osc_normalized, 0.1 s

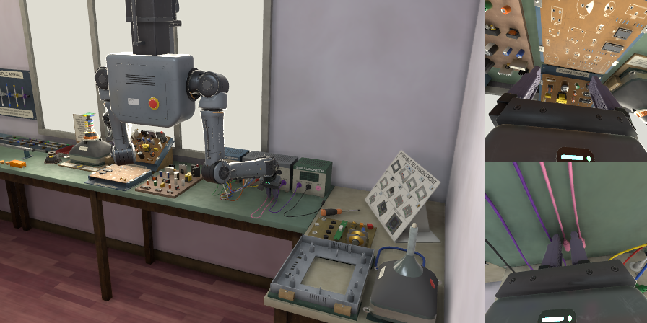R 402 -385 24, 39 0 -92, 0 100 0, 21. L 336 439 184, 39 -1 -92, 2 100 0, 94. Base. Camera -1500 -1006 887, 87 36 -33, 38 -92 0

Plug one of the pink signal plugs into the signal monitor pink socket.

[0.042, -0.004, -0.010, 0.000, 0.000, 0.000, 0.55, 0.000, 0.000, 0.000, 0.000, 0.000, 0.000, -1.00, 0.000, 0.000, 0.000]
